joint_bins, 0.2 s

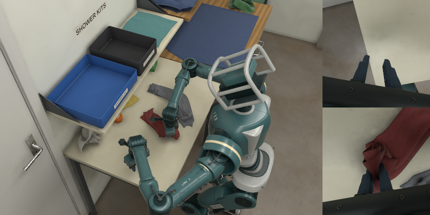R joints 84 10 -99 105 -101 91 68, 360 1 811, 7 -15 -99, 47 -87 17, 13. L joints 99 70 -100 120 -90 83 -155, 398 289 890, 7 -3 -100, -42 -91 0, 30. Torso joints 320. Base. Camera -55 982 2255, 28 -59 -76, -91 -41 -1

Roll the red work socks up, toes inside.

120 117 136 121 130 127 156 25 127 128 128 128 127 127 128 70 129 128 128 128
